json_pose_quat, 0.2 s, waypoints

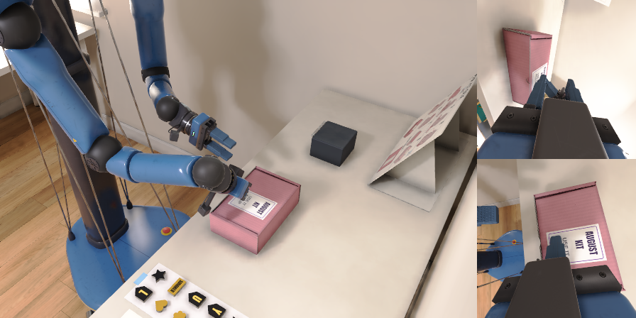R 577 -7 95, 0 64 -77, 100 0 0, 0. L 485 56 156, 97 -1 -26, 26 0 97, 40. Base. Camera 1059 -745 937, -43 64 -64, 83 56 0
{"right": {"position": [0.577, -0.007, 0.095], "rotation": [0.239, -0.665, -0.665, -0.242], "gripper": 0.000}, "left": {"position": [0.485, 0.056, 0.156], "rotation": [0.432, 0.563, 0.559, 0.428], "gripper": 0.040}, "base": [0.000, 0.000, 0.000]}

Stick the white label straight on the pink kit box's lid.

{"right": {"position": [0.574, -0.007, 0.086], "rotation": [0.241, -0.665, -0.665, -0.241]}, "left": {"position": [0.486, 0.056, 0.156], "rotation": [0.431, 0.563, 0.561, 0.427]}}
